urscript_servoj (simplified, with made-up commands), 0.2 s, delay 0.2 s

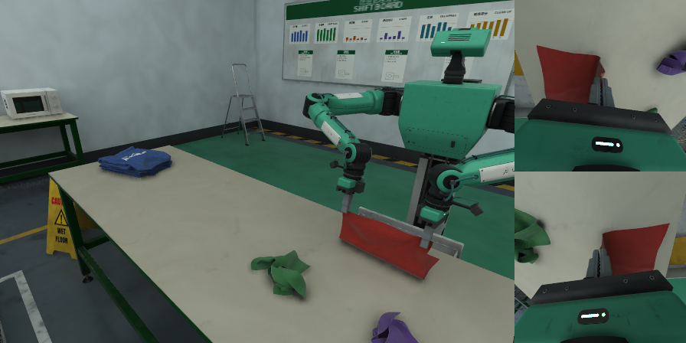R joints 91 28 -106 89 82 -71 -24, 658 -120 936, 15 -1 -99, -99 5 -15, 2. L joints 92 30 -109 87 86 -67 -34, 673 152 929, 14 -1 -99, 99 -4 14, 2. Torso joints 684. Base. Camera 1563 296 1459, -67 -64 -37, -69 72 0
right: servoj([1.5864, 0.4875, -1.8522, 1.5595, 1.4393, -1.2332, -0.4122])
right: rq_move(250)
left: servoj([1.6047, 0.5296, -1.8982, 1.5193, 1.4949, -1.1713, -0.5957])
left: rq_move(251)
set_torso([0.684])
set_base([0.000, 0.000, 0.0000])

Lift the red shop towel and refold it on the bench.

right: servoj([1.5965, 0.5421, -1.8978, 1.7807, 1.2246, -1.2000, -0.1631])
right: rq_move(243)
left: servoj([1.6156, 0.6103, -1.9482, 1.7362, 1.2637, -1.0876, -0.3916])
left: rq_move(254)
set_torso([0.685])
set_base([0.000, 0.000, 0.0001])
